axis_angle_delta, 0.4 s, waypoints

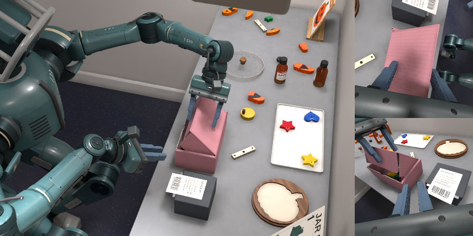R 467 -46 140, 67 55 -50, 64 -77 0, 16. L 548 125 127, -11 -44 -89, -99 1 11, 65. Base. Camera 720 -854 1127, -17 68 -71, 97 25 1

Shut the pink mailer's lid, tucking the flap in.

right position: 0.1 0.0 -0.1
left position: -0.1 0.1 -0.5; rotation: 0.04 -0.99 0.14 3.6; gripper: 6.4
base: 0.0 0.0 0.0
